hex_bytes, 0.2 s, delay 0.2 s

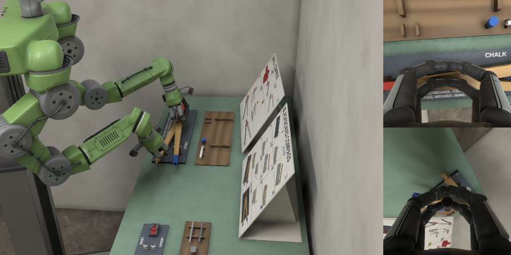R -160 960 1473, 18 82 55, -71 -28 65, 0, tips 18 -6 146, 18 7 146, -18 14 146, -18 -14 146. L -71 990 1752, 30 95 -7, -21 0 -98, 0, tips 18 7 131, 18 -5 131, -18 -6 130, -18 6 130. Base. Camera 1035, -2 51 86, 100 4 0

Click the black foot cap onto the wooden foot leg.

9197F281E7EF86C597FFF800800800800800800800800800800800800800800800800800800FFF80080F8058007F1804800800800800800800800800800
